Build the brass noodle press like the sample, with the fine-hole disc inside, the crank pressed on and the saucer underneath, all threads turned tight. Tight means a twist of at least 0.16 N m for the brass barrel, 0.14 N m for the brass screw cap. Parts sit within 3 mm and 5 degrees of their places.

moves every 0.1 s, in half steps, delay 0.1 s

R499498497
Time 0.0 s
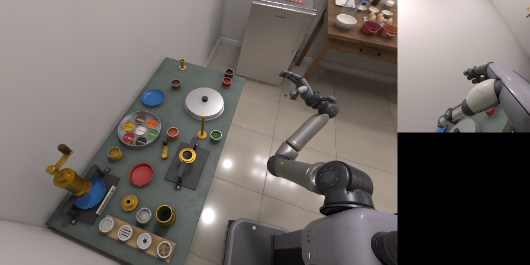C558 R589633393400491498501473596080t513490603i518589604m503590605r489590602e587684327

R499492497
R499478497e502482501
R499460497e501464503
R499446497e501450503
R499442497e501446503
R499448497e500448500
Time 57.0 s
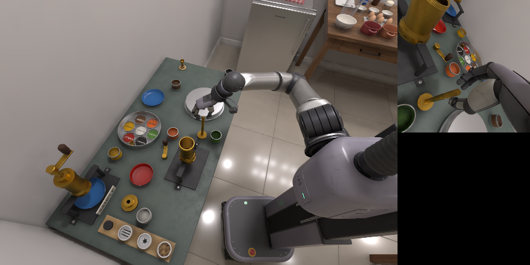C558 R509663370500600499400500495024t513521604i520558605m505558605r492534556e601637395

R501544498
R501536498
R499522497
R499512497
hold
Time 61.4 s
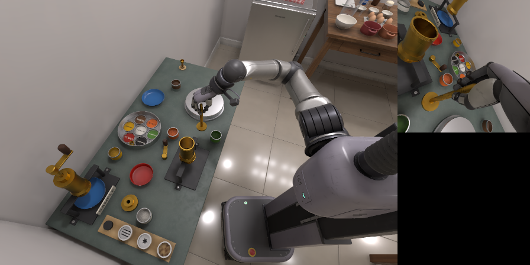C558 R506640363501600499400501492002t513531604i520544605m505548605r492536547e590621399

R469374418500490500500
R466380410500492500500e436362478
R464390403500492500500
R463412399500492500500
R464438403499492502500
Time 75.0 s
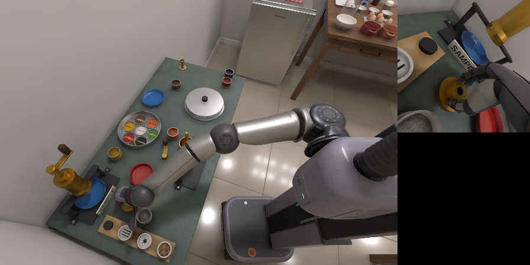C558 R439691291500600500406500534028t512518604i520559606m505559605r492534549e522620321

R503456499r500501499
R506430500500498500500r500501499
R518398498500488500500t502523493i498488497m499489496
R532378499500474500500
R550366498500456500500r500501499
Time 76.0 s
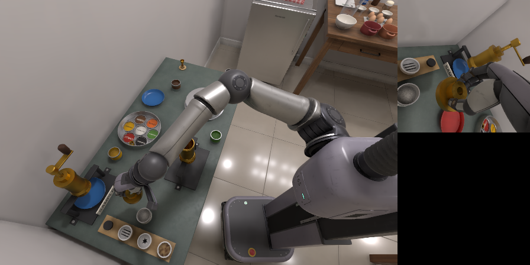C558 R455651291500600500401500485028t512519604i520559606m505559605r492536547e530588350

R598380494500422500500
R603384494500422500500
R605388495500426500500
R608394496500432500500
R602410496501444498500
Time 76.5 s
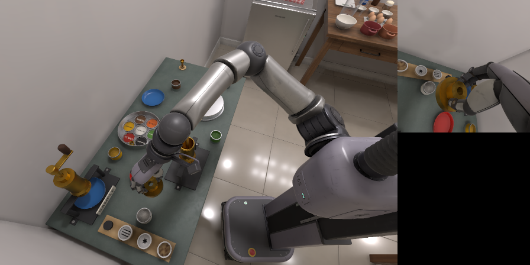C558 R476627290499600500424500435028t512519604i520559606m505559605r492536547e540583366

R594432495501460498500
R572460495501476498500
R549488495
R525504497
R512506496
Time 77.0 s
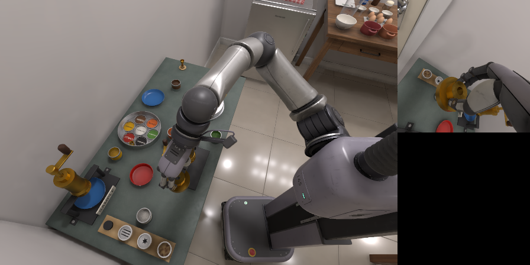C558 R492617289500600501441500419028t512519604i520559606m505559605r492536547e544582371

hold
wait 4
R501498496
hold
hold
R501498496 B500496500
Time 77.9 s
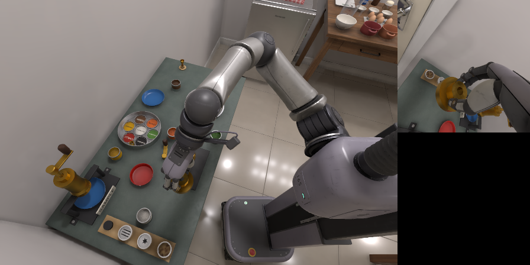C558 R493618289500600500441500419028t512519604i520559606m505559605r492536547e544582371

B499485500
B499471500
B498457499
B497448499
B497444499
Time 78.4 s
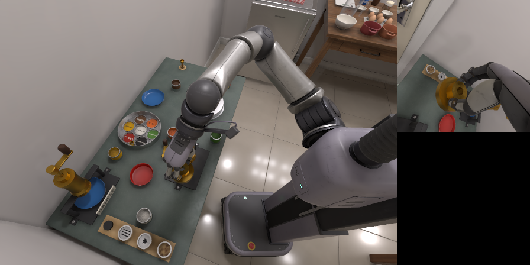C558 R493618303500600501441501420028t512519604i520559606m505559605r492536547e545582389

B498446499
B498452500
R501498492500500500500 B498462500
R502496490 B498476500
hold
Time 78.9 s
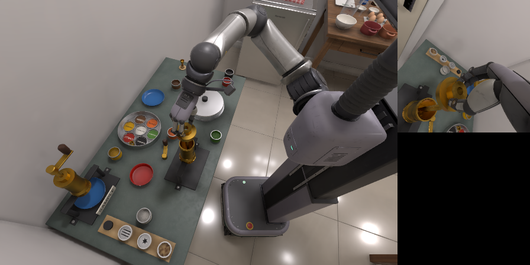C558 R494618331500600500441500420028t512519604i520559606m505559605r492536547e546582412

hold
hold
R501498498
hold
hold
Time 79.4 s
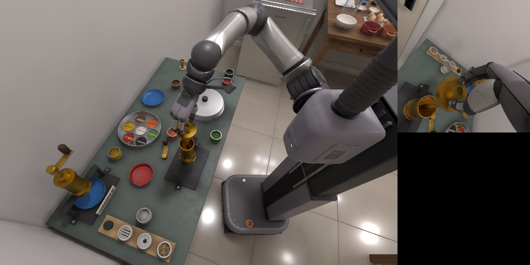C558 R494617329500600500441500420028t512519604i520559606m505559605r492536547e547582412

hold
hold
hold
hold
R503500499
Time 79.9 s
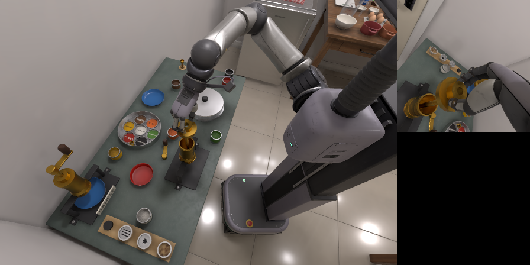C558 R494618330500600500441500420028t512519604i520559606m505559605r492536547e547582412

R501508503
R500520504
R501534509
R500542511501500498500
R501540509t501522493i498487496m500489496
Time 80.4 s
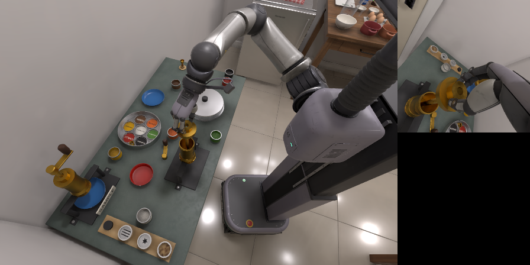C558 R494622332500600500441500420028t512519604i520559606m505559605r492536547e547584414

R501532503
R503526499
R503526497
R501536498
R501548498
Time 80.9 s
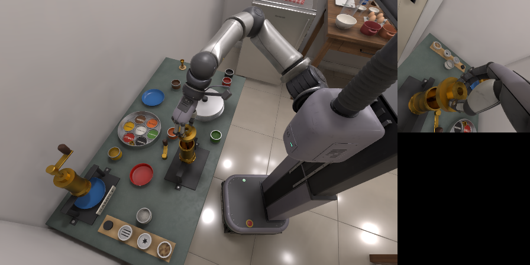C558 R494629333501600500441501420028t511518604i520559605m505559605r492536547e546587415

R501558498
R501560498
R501548498
R501536498
R501522498
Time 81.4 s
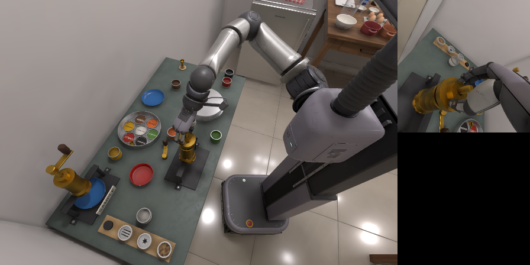C558 R494641333501600500441501420028t511518604i520559605m505559605r492536547e545591415

R503516499
hold
R503504499500500500500
hold
hold
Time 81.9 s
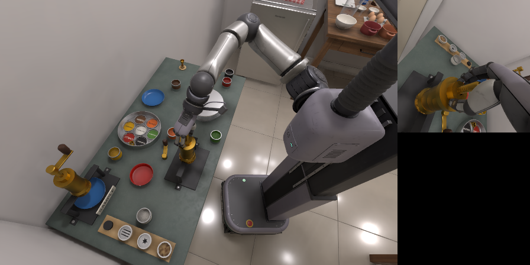C558 R494644332501600500441500420027t511519604i520559605m505559605r492536547e544592415

R502500501500528500500
R503500499503558499500
R503500499503590499500t503522494
R504500500503608499500
R504500500500622500500e482450435
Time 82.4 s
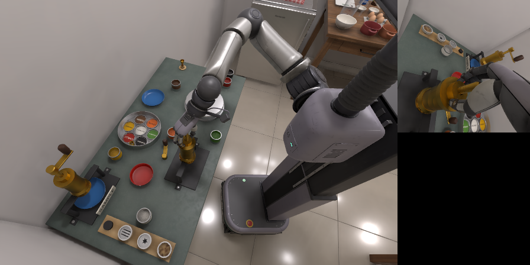C558 R494644332502600501412502452027t511519604i520559605m505559605r492536547e544584411

R504500500499632502500
R504500500501638503500
R504500500501640503500
R504500500501640503500
R503500497502640501500
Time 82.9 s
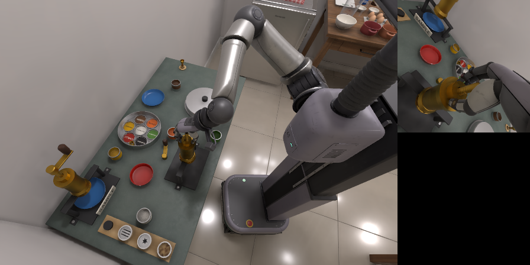C558 R494644333501600499412502547028t511519604i520559605m505559605r492536547e538576390

R503500497502638501500
R503500497502638501500
R505500498502638501500t504523493e490506402
R503500497502638501500e497504407
R503500497502638501500e501508419
